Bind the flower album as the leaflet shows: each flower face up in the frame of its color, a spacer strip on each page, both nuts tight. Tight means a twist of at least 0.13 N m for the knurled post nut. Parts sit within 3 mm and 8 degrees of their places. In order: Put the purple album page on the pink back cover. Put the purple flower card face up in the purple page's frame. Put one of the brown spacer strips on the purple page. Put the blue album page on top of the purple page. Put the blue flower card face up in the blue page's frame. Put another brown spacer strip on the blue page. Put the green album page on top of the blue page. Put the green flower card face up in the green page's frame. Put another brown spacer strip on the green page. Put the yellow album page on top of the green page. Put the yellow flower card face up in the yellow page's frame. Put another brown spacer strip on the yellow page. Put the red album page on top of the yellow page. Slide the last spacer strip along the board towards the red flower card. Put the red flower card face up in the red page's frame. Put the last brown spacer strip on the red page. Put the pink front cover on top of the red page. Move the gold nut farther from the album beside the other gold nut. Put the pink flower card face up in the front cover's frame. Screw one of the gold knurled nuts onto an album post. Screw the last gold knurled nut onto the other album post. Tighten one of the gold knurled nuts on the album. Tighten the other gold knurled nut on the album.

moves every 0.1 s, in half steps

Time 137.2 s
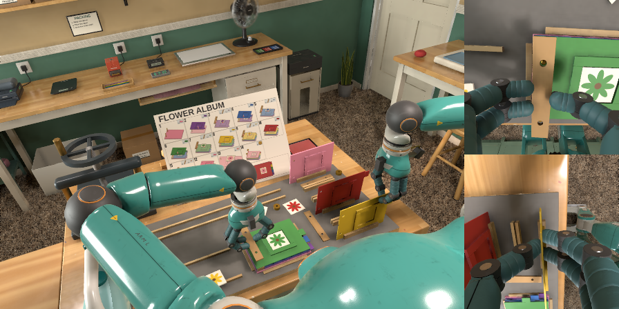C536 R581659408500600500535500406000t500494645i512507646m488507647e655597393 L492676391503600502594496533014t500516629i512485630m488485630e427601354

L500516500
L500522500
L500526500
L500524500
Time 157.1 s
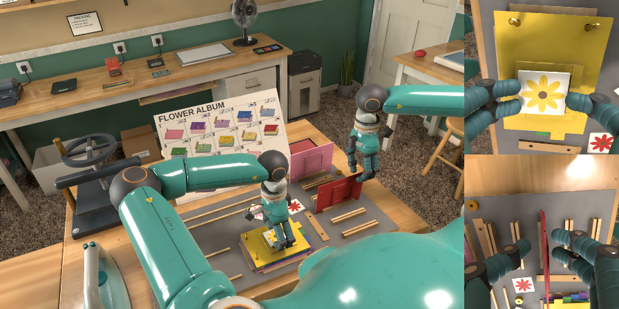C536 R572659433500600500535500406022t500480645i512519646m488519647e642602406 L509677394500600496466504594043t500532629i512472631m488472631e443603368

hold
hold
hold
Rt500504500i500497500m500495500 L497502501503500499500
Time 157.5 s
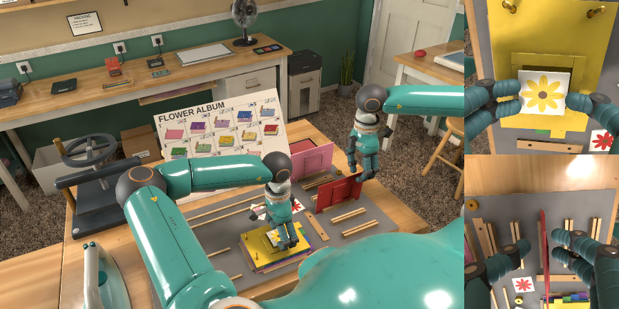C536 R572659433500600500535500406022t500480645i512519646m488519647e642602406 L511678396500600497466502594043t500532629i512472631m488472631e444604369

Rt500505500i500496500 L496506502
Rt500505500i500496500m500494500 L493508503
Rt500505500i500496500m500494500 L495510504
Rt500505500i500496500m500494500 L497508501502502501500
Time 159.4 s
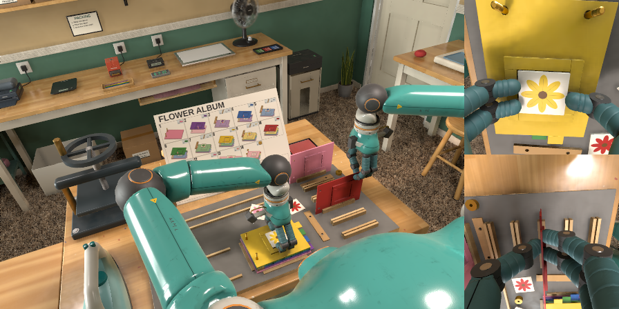C536 R572660433500600500535500406000t500494645i512507646m488507647e642602406 L510681397500600499467501594043t500532629i512472631m488472631e443605368

R500488500 Lt500501500i500499500m500499500
R505476503 Lt500502500i500498500m500498500
R514468508 L500500500t500504501i500496500m500496500
R531464519 Lt500505503i500495501m500495501
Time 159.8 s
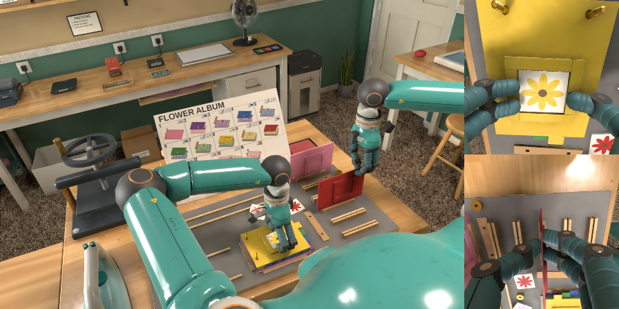C536 R574655433500600500535500406000t500494645i512507646m488507647e643601405 L510681396500600499467501594046t500534630i512471631m488471631e443605368

R548462529 Lt500503502
R558462536 L500500500t500501500
R564464542 L500500500t500501500
R565466543 L500492500
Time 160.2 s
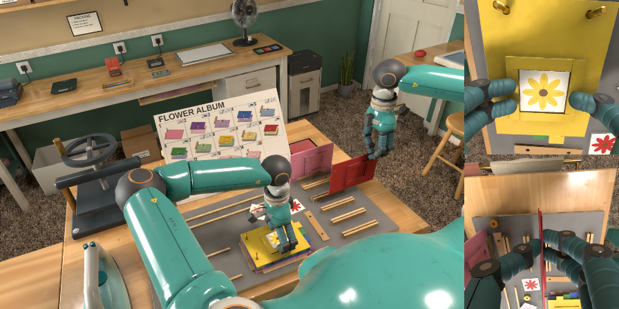C536 R584648440500600500535500406000t500494645i512507646m488506647e648598401 L510680396500600499467501594051t500536631i512467632m488467632e443605368

R563468539 L500480500
R551472531e512486484 L500472500t500499501i500499501m500499501
R537480523 L500472500
R520488513 L500480500
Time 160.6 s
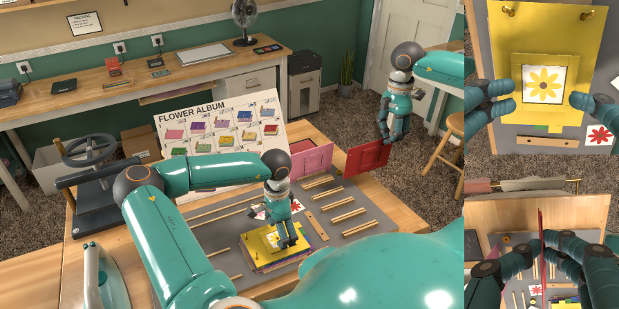C536 R596641447500600499535500406000t500494645i512507646m488506647e650596397 L510676396500600499467501594053t500536631i512466632m488466633e443602368

R507498504501500498500 Lt500499500
hold
Rt500522487m500479489 L500500500i500501500
Lt500500501i500499502m500499502
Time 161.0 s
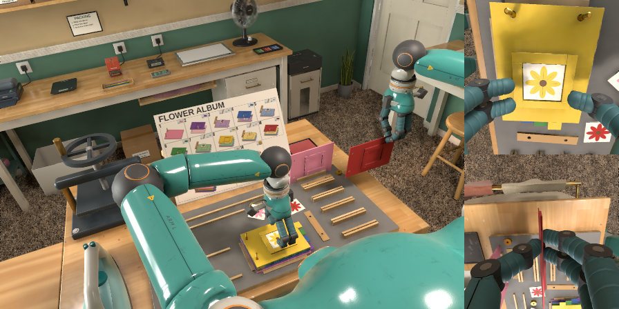C536 R597641448500600500535500406000t500494645i512507646m488506647e651596397 L510674396500600499467501594052t500535632i512466633m488466633e443601368

L503494502500506500500t500504507i500490513m500490513
L510488506501514498500t500514514i500490512m500490512
L518482509501524498500
L525480513501534498500i500495503m500495503
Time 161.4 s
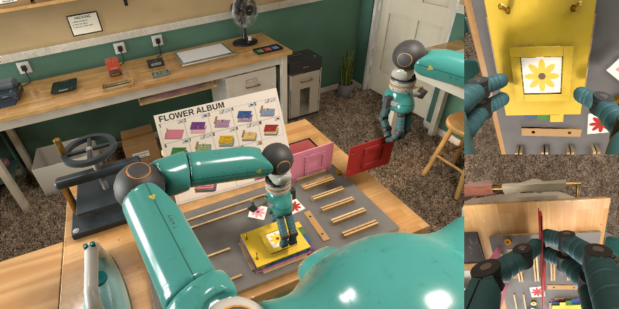C536 R597641448500600500535500406000t500494645i512507646m488506647e650596397 L512672397501600499476501597073t500546644i512456645m488456645e444601368

L528486515502538497500i500496502
L528494515504538498500
L527500517504538498500t500500499
L527500517504540498500
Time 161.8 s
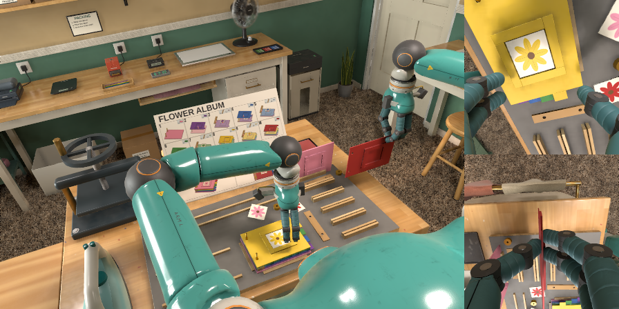C536 R597641448500600500535500406000t500494645i512507646m488506647e650596397 L518670401503600501505499600080t500549646i512452647m488452646e449601371

L528500515502540497500
L528500515502538497500
L528500515504538498500
L530500516504538498500
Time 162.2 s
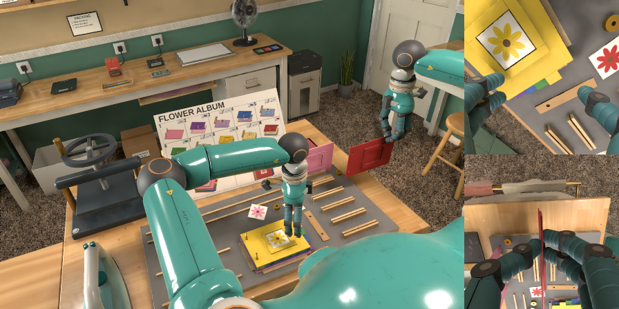C536 R597641448500600500535500406000t500494645i512507646m488506647e650596397 L525670404505600501534497594080t500549645i512452647m488452646e454603374

L528500515504538498500
L528500515504538498500
L528500515506540499500
L527500517506540499500
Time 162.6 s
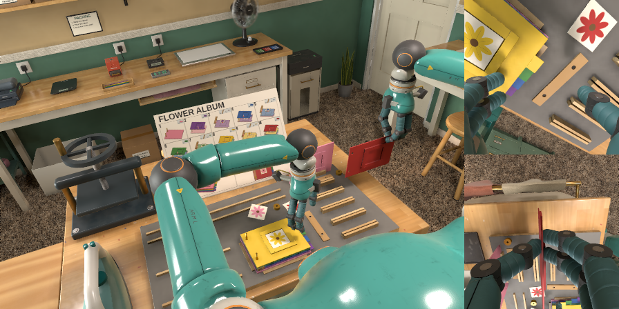C536 R597641448500600500535500406000t500494645i512507646m488506647e650596397 L530670407507600502556495583080t500549645i512452647m488452646e459605376

L527500517506538499500
L528500515506538499500
L528500515506538499500
L528500515504538498500
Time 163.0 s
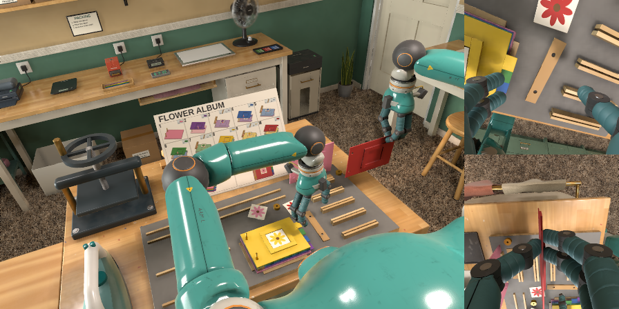C536 R597641448500600500535500406000t500494645i512507646m488506647e650596397 L537670411509600503580491560080t500549645i512452647m488452646e464606378

L528508515504538498500
L528518515506538499500
L522524514506534499500
L517522510503526499500
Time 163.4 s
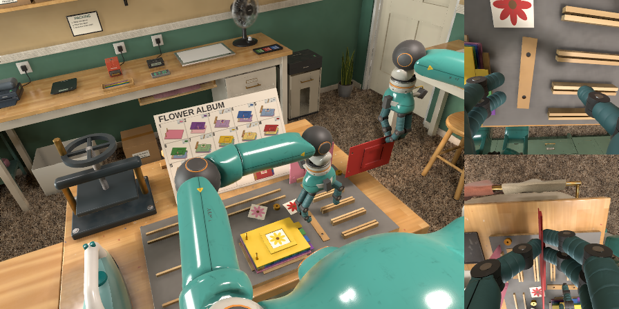C536 R597641448500600500535500406000t500494645i512507646m488506647e650596397 L543673414511599503593488535080t500549645i512452647m488452646e470609379

L510514506503514499500
hold
L500502500
hold
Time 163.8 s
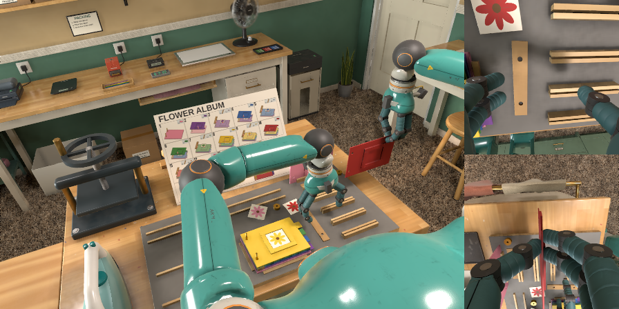C536 R597641448500600500535500406000t500494645i512507646m488506647e650596397 L544675415512599504595488529080t500549645i512452647m488452646e471611379

L500500500
L502504501
L502512501
L504522500
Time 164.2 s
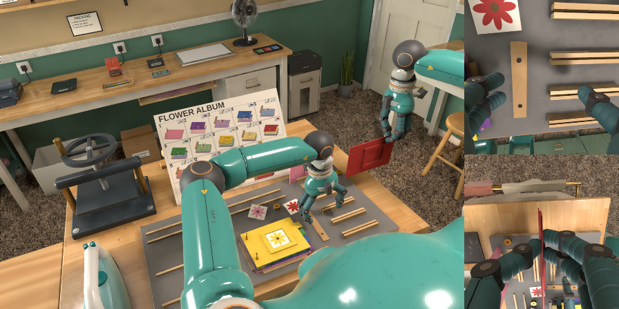C536 R597641448500600500535500406000t500494645i512507646m488506647e650596397 L544677415512599504595488529080t500549645i512452647m488452646e471612380

L503526502497500501500
L503526502
L502520501
L500514500
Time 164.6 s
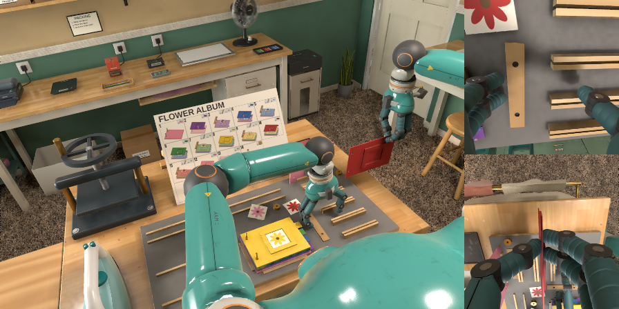C536 R597641448500600500535500406000t500494645i512507646m488506647e650596397 L545682416511599503595489529080t500549645i512452647m488452646e473615380

L500508500
L500504500
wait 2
Rt500521488m500479488 L503502499
L506502501
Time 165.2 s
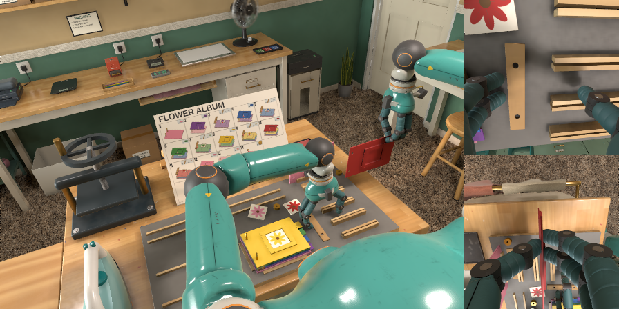C536 R597641448500600500535500406000t500494645i512507646m488506647e650596397 L545683416511599503595489529080t500549645i512452646m488452646e473615380

L514500504
L522500506
L526500507i500503500
L520500505
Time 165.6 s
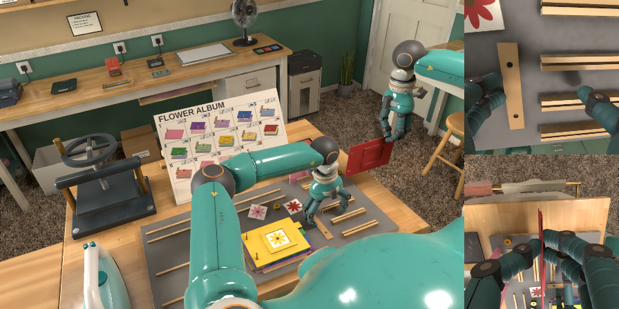C536 R597641448500600500535500406000t500494645i512507646m488506646e650596397 L548682417511599503595489530081t500549645i512450646m488452646e477615380

L514500504i500504500
hold
Li500501500
hold
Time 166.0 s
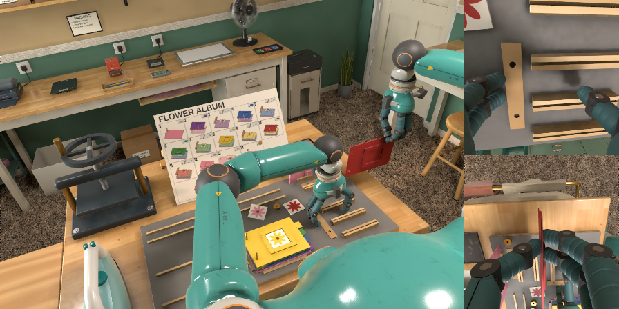C536 R597641448500600500535500406000t500494645i512507646m488506646e650596397 L551682417511599503595489529079t500549645i512453646m488452646e479615381

Li500499500
hold
L500496500t500493497i500508494m500508495
L497488498t500489491i500512488m500513489
L488482497499502506500t500489489i500514485m500514485
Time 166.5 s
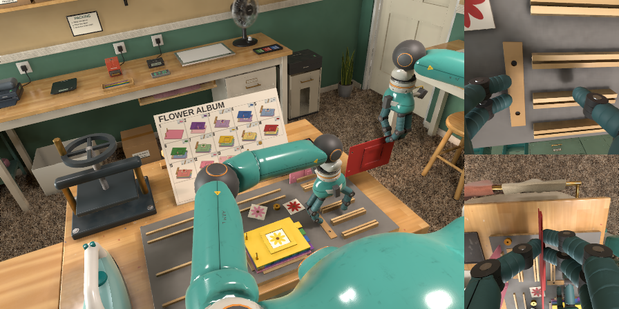C536 R597641448500600500535500406000t500494645i512507646m488506646e650596397 L550681417511599503595489529060t500540640i512463638m488463639e478615381

L475480494497502512500t500488487i500511490m500512489
L469482493495500516500t500491491i500511495m500510494
L472490492495500516500i500510498m500510498
L480496495497500512500t500497499i500506500m500505500
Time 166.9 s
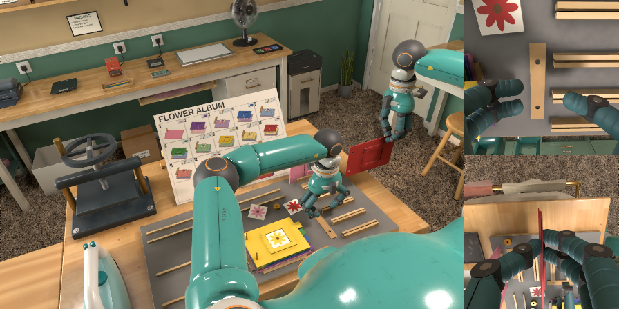C536 R597641448500600500535500406000t500494645i512507646m488506646e651596397 L544678415500600500596500529037t500530629i512476631m488476631e478611380

Lt500496500i500504500m500504500
Lt500494501m500502500
Lt500496500i500501500m500501500
Lt500496499i500501499m500501499
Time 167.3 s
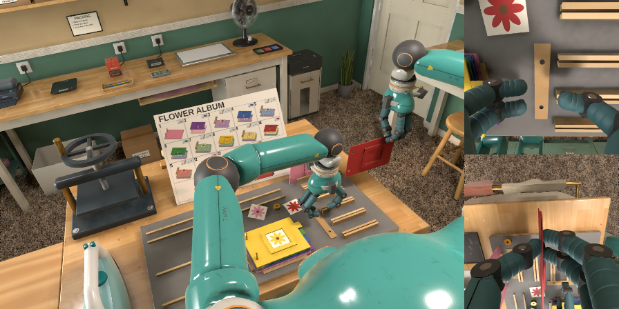C536 R597641448500600500535500406000t500494645i512507646m488506646e650596397 L543678415499600500596501529030t500525630i512478631m488478631e479610381

L500506500t500501500i500501500m500501500
L500516500500498500500t500499499i500502499m500502499
L500526500500496500500t500500501i500501500m500501500
L499536502500494500500t500498500i500499500
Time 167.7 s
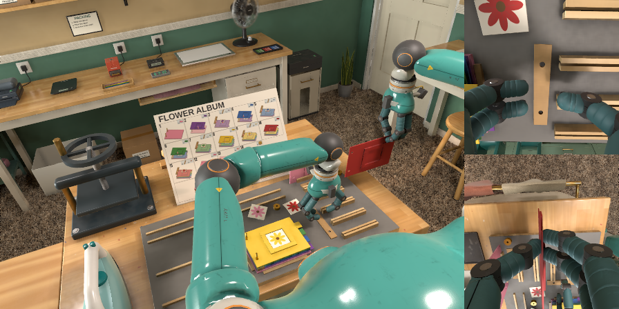C536 R597641448500600500535500406000t500494645i512507646m488506646e650596397 L543682415499600500595501531027t500524629i512479630m488479630e479612381

L497538501m500499501
L500532500t500499500
L500522500
L500514500
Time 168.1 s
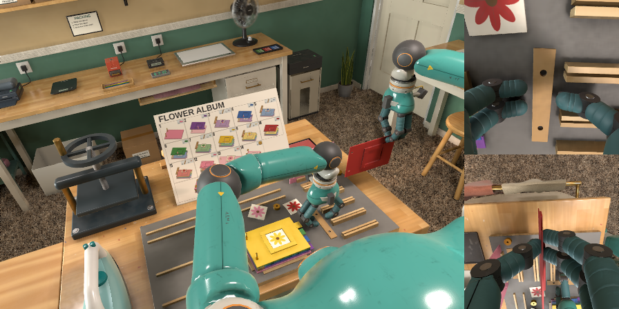C536 R597641448500600500535500406000t500494645i512507646m488506646e650596397 L543688415499600499595501532027t500523629i512478630m488478631e479616381

L500508500
hold
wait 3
Lt500493500i500506500m500507500
Lt500499500i500501500m500501500
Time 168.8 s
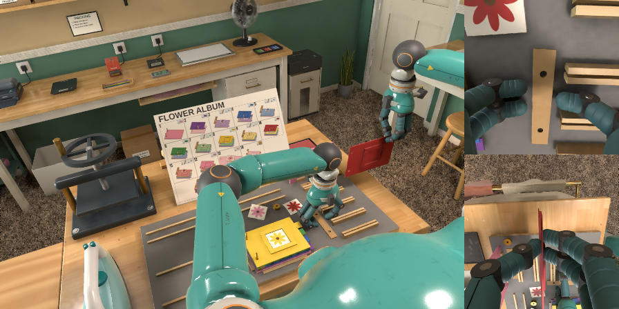C536 R597641448500600500535500406000t500494645i512507646m488506646e650596397 L543688415499600500595501532026t500522629i512479630m488479631e479616381

Lt500498499i500502499m500502499
Lt500498499i500502499m500502499
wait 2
Lt500498500
Li500501500m500501500
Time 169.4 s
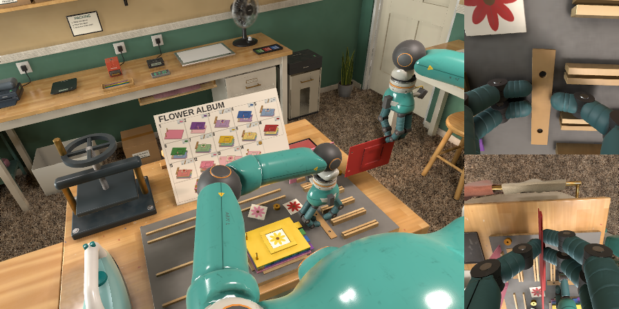C536 R597641448500600500535500406000t500494645i512507646m488506646e650596397 L543688415499600500595501532018t500518628i512483629m488483630e479616381

Lm500502500
Lt500499500i500502500
Lt500498500
hold
Lt500498499m500502500
Li500502500
Lt500498499
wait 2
L500500500m500502499
L500496500
L500488500i500502499
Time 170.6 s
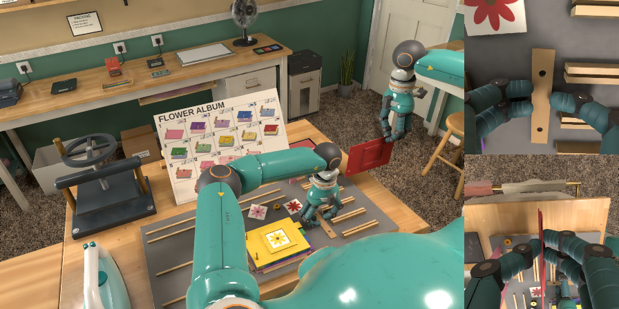C536 R597641448500600500535500406000t500494645i512507646m488506646e650596397 L543688415499600500595501532015t500516629i512484630m488485630e479616381

L498480499
L490464496
L480444490
L461436483
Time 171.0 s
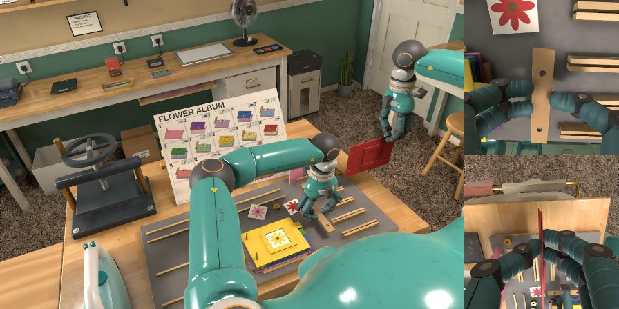C536 R597641448500600500535500406000t500494645i512507646m488506646e650596397 L541680415499600500595501532015t500516629i512485630m488485630e476611380

L441446473499498497500
L420468465
Ri500483491m500478488 L406486461499500497500
L400498457501500498500t500498500
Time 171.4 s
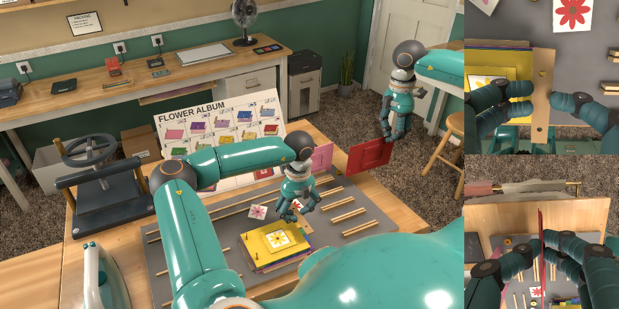C536 R597641448500600500535500406000t500493645i512507646m488506646e651596397 L525672408501600500595499533014t500516629i512485630m488485630e458606375

L398500456501500498500
L400502457499500497500
L403504459
L419506464
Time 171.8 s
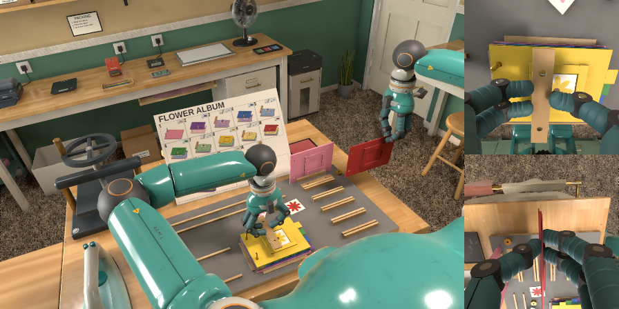C536 R597641448500600500535500406000t500493645i512507646m488506647e651596397 L504673398503600501594497533014t500516629i512485630m488485630e436606363

L442508476500500500500
L468508487
L487504494
hold
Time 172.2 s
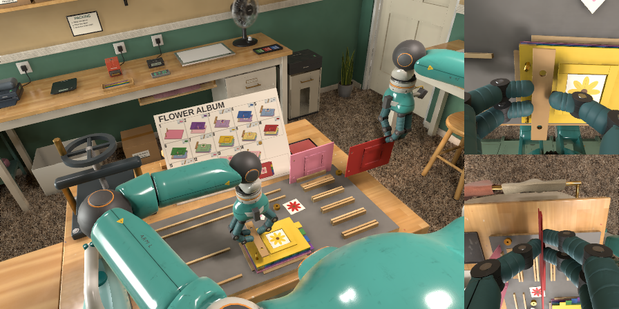C536 R597641448500600500535500406000t500493645i512507646m488506647e651596397 L495674394503600501594497533014t500516629i512485630m488485630e429607357

hold
L500500500
L495502497498498499500
L488502493497498498500
L485502491
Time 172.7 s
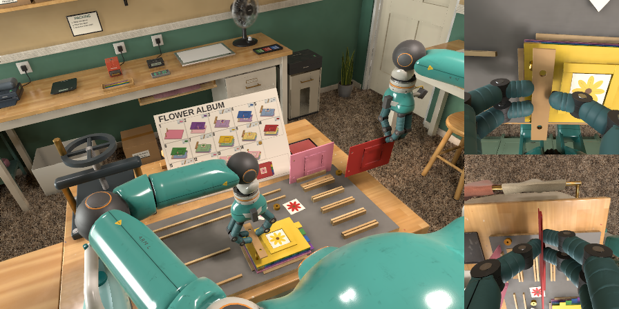C536 R597641448500600500535500406000t500493645i512507646m488506647e650596397 L494674393504600500594497534014t500516629i512485630m488485630e428607356

L486502492498500499500
L491502495
L495502497497500501500
L498504499e500494500
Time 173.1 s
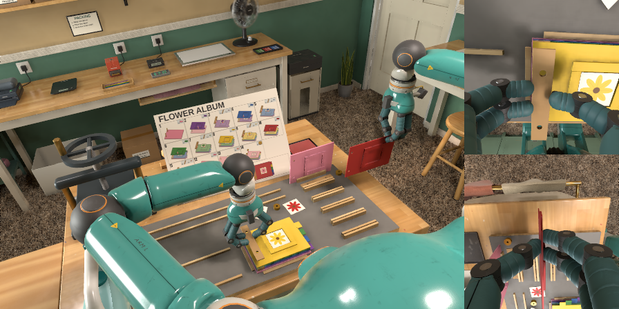C536 R597641448500600500535500406000t500493645i512507646m488506647e650596397 L492675392504600498594497534014t500516629i512485630m488485630e426607355

L500506500
L500506500
L500508500
L500508500
